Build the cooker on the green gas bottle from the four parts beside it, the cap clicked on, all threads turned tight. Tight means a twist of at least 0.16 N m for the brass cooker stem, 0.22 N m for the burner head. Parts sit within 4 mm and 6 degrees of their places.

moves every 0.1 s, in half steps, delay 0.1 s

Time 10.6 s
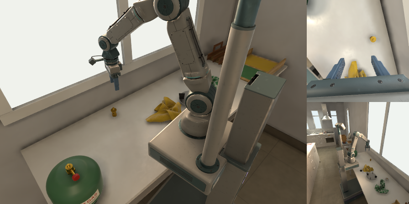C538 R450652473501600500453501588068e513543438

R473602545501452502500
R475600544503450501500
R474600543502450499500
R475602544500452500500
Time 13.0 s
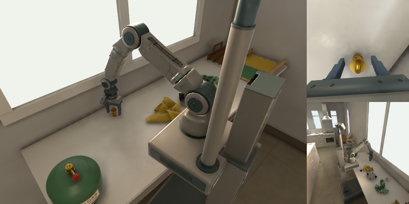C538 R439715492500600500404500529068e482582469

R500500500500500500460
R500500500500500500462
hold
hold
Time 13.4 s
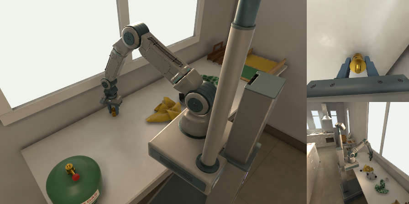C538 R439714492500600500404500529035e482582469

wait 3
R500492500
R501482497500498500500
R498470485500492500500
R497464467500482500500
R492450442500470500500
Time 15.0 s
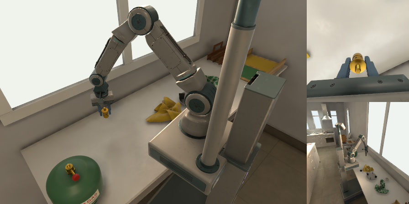C538 R435686458500600500405500469035e492559450

R488438407500456500500
R488440407500456500500
R490442406500456500500
R489444405500456500500
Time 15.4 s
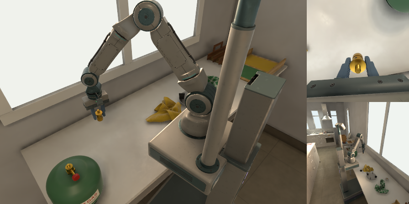C538 R433673438500600500420500441035e497553442

R491446404500456500500
R490446402500456500500
R490448402499456498500
R490450402499456498500
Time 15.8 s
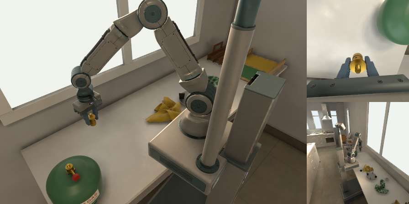C538 R431662418500600501443500418035e500550435

R490454402500456500500
R488458399498456501500
R489462396498458501500
R489470396500458500500
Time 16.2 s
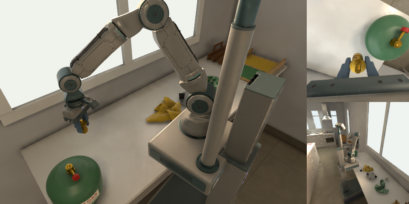C538 R429652397500600500472500404035e499550430

R489480393500456500500
R489500400500458500500e464524461
R491520415500464500500
R494532441500472500500
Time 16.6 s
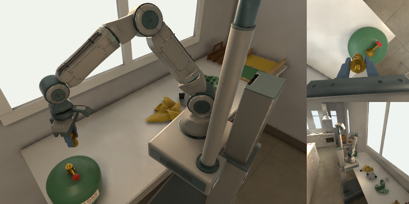C538 R427648376500600500502500400035e492554423

R496536468498478501500
R498532488498484501500
R500528496500488500500
R501520497500492500500
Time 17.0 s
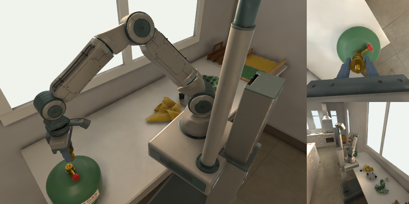C538 R425655367500600500519500402035e486559419

R501514497500494500500
hold
hold
hold
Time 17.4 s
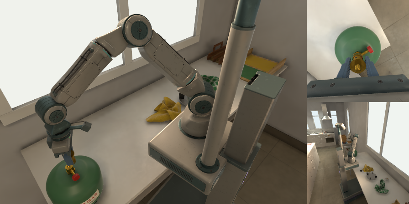C538 R426659367500600500524500403035e485560419

R496500500
R488502500
R483504498
R483506498
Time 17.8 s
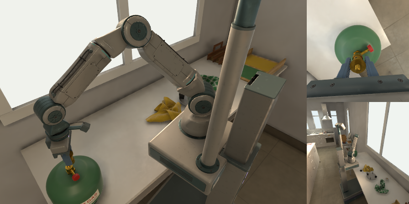C538 R424659367500600500524500403035e484561419

R487508498
R492508498
R495508499
R497508499
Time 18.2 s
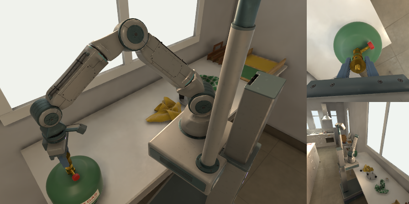C538 R421661366500600500524500403035e481563418

R500510500
R501510502
R501510502
R500508500
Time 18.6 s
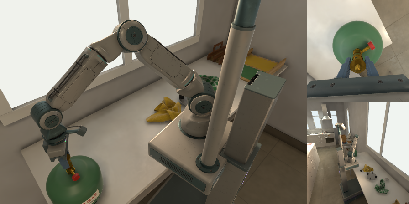C538 R421663366500600500524500403035e481564418

R502504499
hold
hold
R502504499500524500500
R501504497500552500500
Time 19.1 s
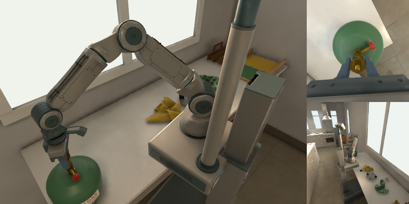C538 R421663366500600500524500403035e480564418

R501504497500582500500
R499502498498600501500
R498502497498610501500
R498502497498612501500
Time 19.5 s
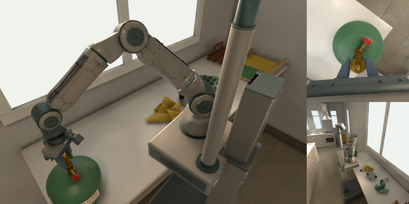C538 R421664366500600500473500404035e482563414

R498500497498614501500
R496500498498614501500
R496498498497612502500e517492465
R496498498497612502500
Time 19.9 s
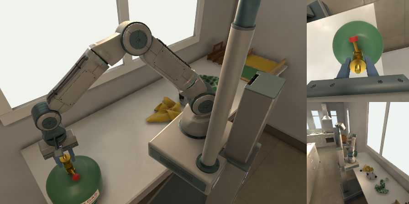C538 R421664366501600501412501453035e485561408

R495498499499614503500
R496498500499614503500
R496498500499612503500
R496498500499612503500
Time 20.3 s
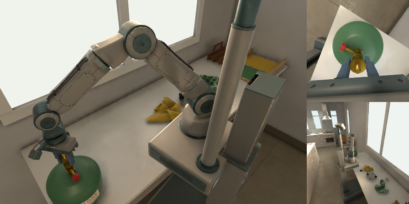C538 R421664366501600500405501531035e488560402

R497498502499614503500
R497498502500614500500
R497498502500612500500
R498496504500612500500
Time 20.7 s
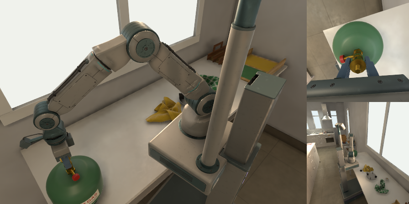C538 R421664366500600500456500590035e491560396

R499496503498614501500e517500465
R499496503498614501500
R499496503498614501500
R501496502498612501500
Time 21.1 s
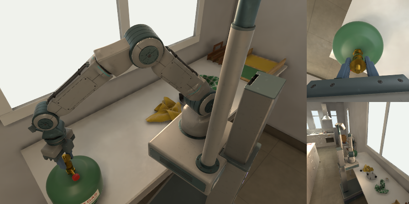C538 R421664366500600500534500594035e493560389

R501496502498612501500
R501496502498612501500
R503496501498612501500
R503496501498610501500
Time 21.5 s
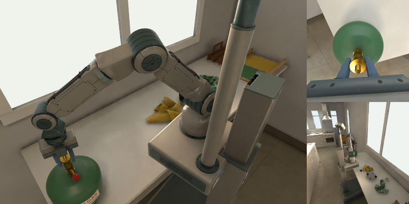C538 R421664366500600500592500540035e496561383

R503496501500610500500e516512463
R502496499500610500500
R502496499500602500500
R503496498500584500500
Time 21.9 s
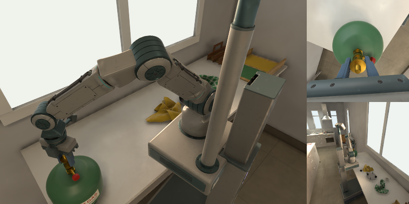C538 R421664366500600500593500462035e498564376

R502496499500550500500
R502496499500520500500
R502496496
hold
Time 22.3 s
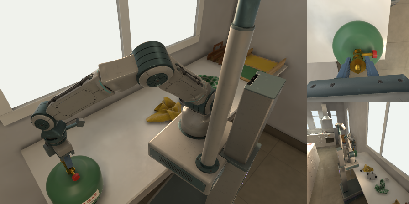C538 R421664366500600500570500429035e499565373

R500498500
hold
hold
R502498499
R500498500500500500500
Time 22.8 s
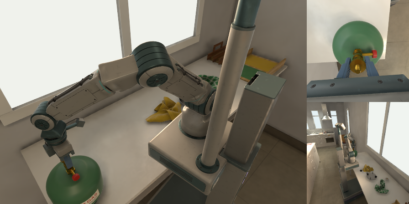C538 R421664366500600500570500429035e499565373

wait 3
R500498500500496500511
R502498499500478500500
R503498498500454500500
R502500499500426500500
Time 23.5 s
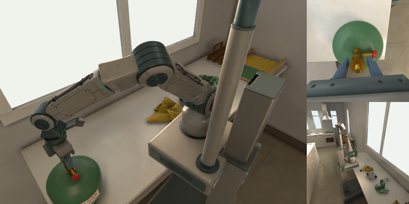C538 R421664366500600500574500433046e499565373

R500500500500406500500
R500498500500396500500
R501498502501394502500
R501500502501392502500
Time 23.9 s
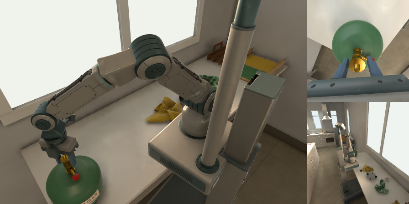C538 R421664366500600500599500489046e497563379

R500500500500392500500
R500500500502392499500
R500498500502394499500
R500498500500394500500e491496524
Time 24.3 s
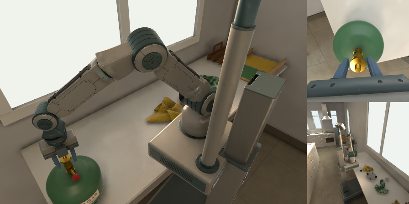C538 R421664366500600500579500562046e495561386

R501500502500394500500
R501502502500392500500
R500500500503392501500
R498500501501394502500
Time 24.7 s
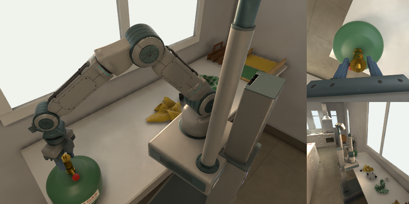C538 R421664366500600500514500599046e493560391

R500500500500394500500
R499500503502394499500
R498498501502392499500
R500500500500392500500
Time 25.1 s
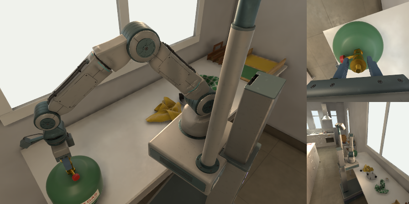C538 R421664366500600500441500581046e490559398

R500500500500394500500
R501500502500394500500
R500500500503392501500e490502522
R501500502503392501500
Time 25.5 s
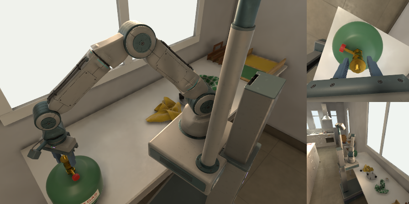C538 R421664366500600500401500516046e487560404

R502500499500394500500
R501500502500394500500
R501500502500396500500
R500500500502412499500
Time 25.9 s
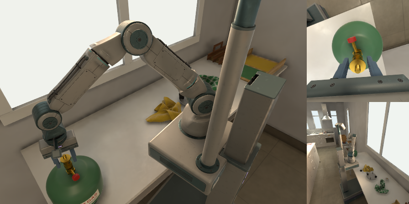C538 R421664366500600500418500443046e485561409

R499500498500438500476
R500500500500486500500
R500500500498536501500
R500500500500576500500
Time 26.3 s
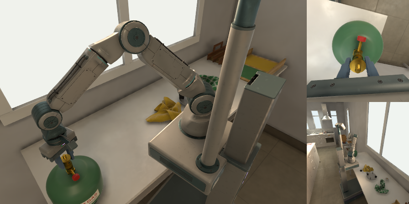C538 R421664366500600500449500414035e483562413

R500500500500598500500e517492465
R500500500500608500500
R500498500500608500500
R499498498498608501500
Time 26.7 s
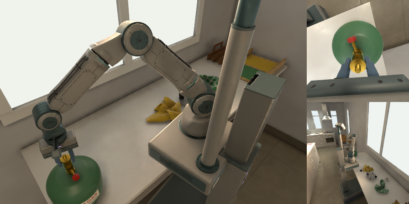C538 R421664366500600500408500461035e486561407

R499498498498608501500
R499498498498610501500
R499498498498610501500
R499498498498608501500
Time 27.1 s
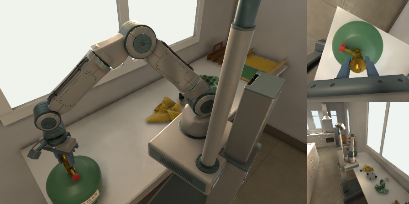C538 R421664366500600500407500537035e488560402

R499498498498608501500
R499498498498610501500
R499498498497610499500e514502464
R499498498497608499500
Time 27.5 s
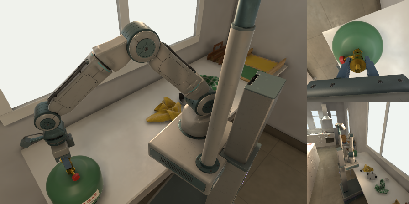C538 R421664366500600500461500592035e491560396

R499498498497608499500
R499498498498608501500
R499498498498608501500
R499498498498610501500
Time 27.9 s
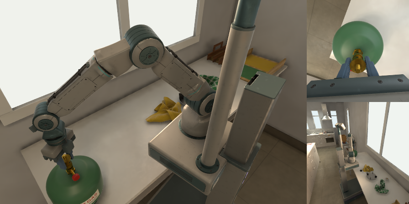C538 R421664366500600500537500593035e494560389

R499498498498610501500
R499498498498608501500
R499498498498608501500
R499498498498608501500
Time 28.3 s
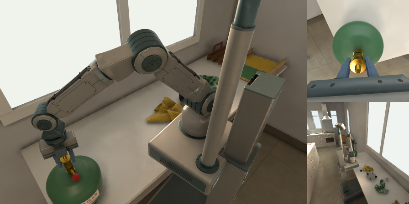C538 R421664366501600501592499540035e496562383

R499498498498610501500
R499498498498610501500e514512464
R499498498498608501500
R500498500500608500500
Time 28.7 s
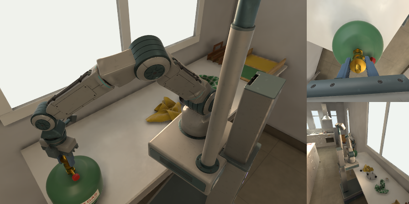C538 R421664366501600500593499463035e498564377

R500498500500606500500
R502498499500598500500
R501498497500584500500
R501498497500550500500
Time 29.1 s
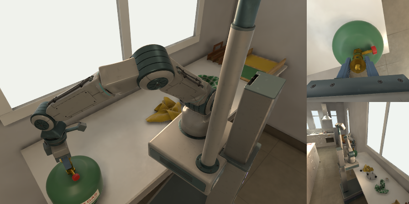C538 R421664366500600500543500410035e500567370

R501498497500518500500
hold
hold
R501498497500478500511
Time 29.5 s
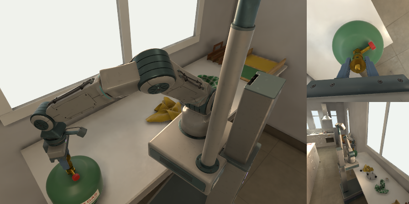C538 R421664366500600500522500402035e501568368

R501498497500452500500
R500498500500422500500
R500500504500402500500e492486526
R499500503500392500500
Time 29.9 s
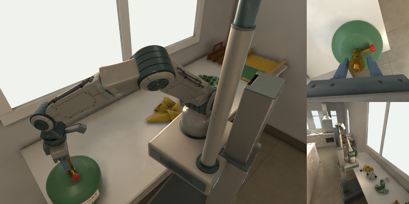C538 R421664366500600500550500414046e500566371

R501500502501390502500
R501500502501390502500
R501500502502390499500
R500500500502390499500
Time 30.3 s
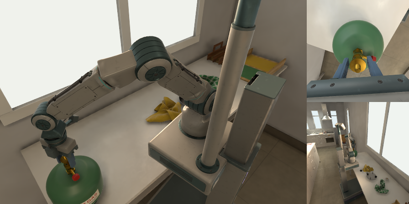C538 R421664366499600500597500474046e498563378

R500500500500390500500
R501498502500392500500
R501498502500392500500
R500500500500390500500
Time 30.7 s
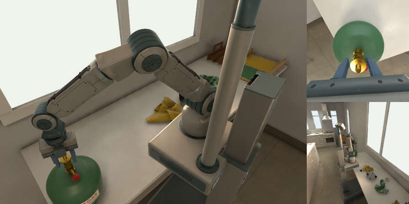C538 R421664366500600500586500551046e495561384

R500500500501390502500
R501500502501390502500e492496523
R501500502502390499500
R500500500502392499500
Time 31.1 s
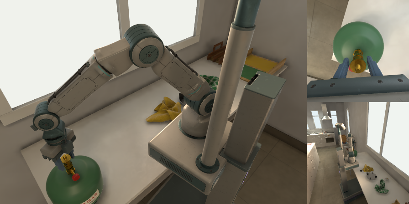C538 R421664366499600500524500597046e493560391

R500500500500392500500
R501500502500390500500
R501500502503390501500
R498500501503390501500
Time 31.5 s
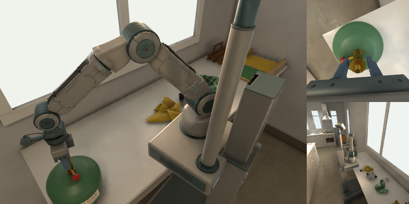C538 R421664366500600500448500586046e490560397

R500500500500390500500
R500500500500390500500
R501500502500392500500
R500500500502392499500
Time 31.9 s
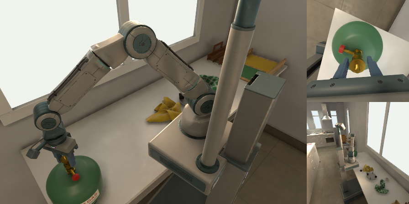C538 R421664366500600500403500523046e487560403

R501500502502390499500e488504523
R500500500500390500500
R500500500500394500500
R499500503501410502500
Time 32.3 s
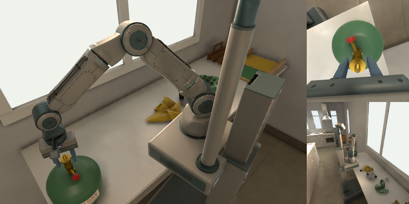C538 R421664366500600500415500447046e485561409

R501500502500436500476
R502498499500486500500
R500500500500536500500
R500500500500576500500
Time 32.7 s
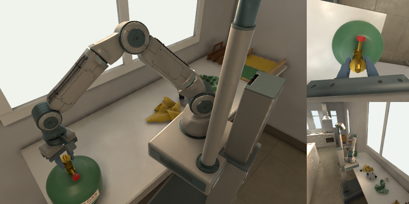C538 R421664366500600500445500416035e483562412

R500500500498598501500
R500500500498608501500
R500498500498608501500
R499498498498608501500
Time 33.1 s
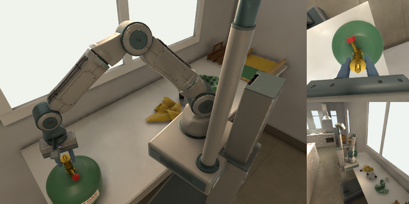C538 R421664366500600500406500465035e485561408

R499498498498610501500e517496465
R497498499498610501500
R497498499498608501500
R497498499498608501500
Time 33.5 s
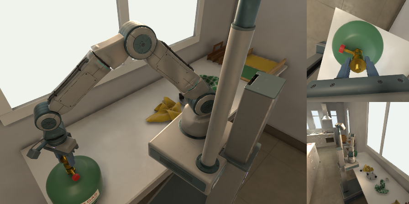C538 R421665366500600500409500542035e488560401

R497498499500608500500
R497498499500610500500
R497498499498610501500
R496498500498608501500
